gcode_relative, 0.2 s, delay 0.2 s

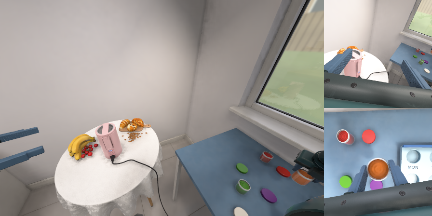R 250 -656 918, 16 -34 -93, -90 -43 0, 47. L 417 322 1135, 62 -76 -19, -78 -63 -1, 110. Base. Camera 118 -17 1389, 84 -16 -51, -18 -98 0

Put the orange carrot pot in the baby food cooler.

T1 G91 G1 X-42.4 Y-6.1 Z-11.2 A0.1 B0.4 C-5.4 S37.5
